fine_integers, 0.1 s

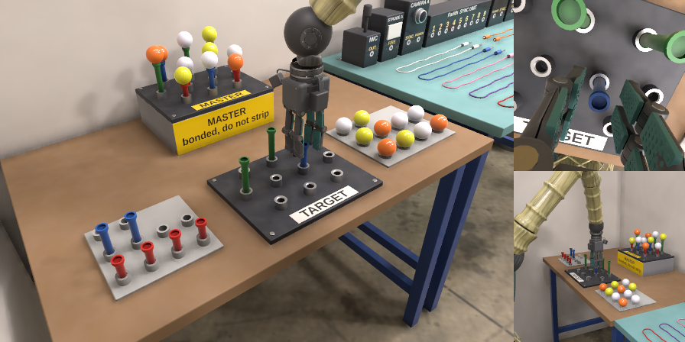R 655 -152 82, 0 0 -100, -29 -96 0, 39. Camera 257 476 514, 54 -63 -56, -78 -63 -4
65517,-15197,8176,-31024,4679,-50,3897

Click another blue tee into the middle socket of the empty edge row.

65539,-14865,10651,-31034,4676,-72,3896
